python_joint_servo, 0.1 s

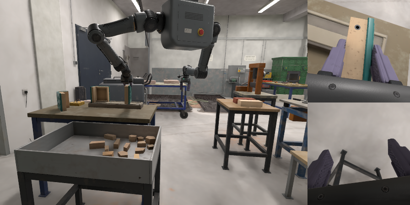R joints 15 2 12 85 5 -99 59, 511 -343 947, 2 3 -100, 97 23 3, 94. L joints 45 74 -97 118 13 -27 -110, 457 283 1009, 73 -27 -63, -35 -94 0, 44. Torso joints 602. Base. Camera -1050 661 1141, 91 -38 -18, -38 -92 1
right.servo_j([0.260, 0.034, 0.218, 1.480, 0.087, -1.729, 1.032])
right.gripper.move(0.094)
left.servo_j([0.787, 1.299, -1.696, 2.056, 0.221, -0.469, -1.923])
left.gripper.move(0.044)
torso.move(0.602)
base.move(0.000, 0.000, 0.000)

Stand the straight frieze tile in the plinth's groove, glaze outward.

right.servo_j([0.261, 0.033, 0.218, 1.479, 0.088, -1.728, 1.032])
left.servo_j([0.782, 1.242, -1.666, 2.039, 0.251, -0.625, -1.844])
left.gripper.move(0.034)
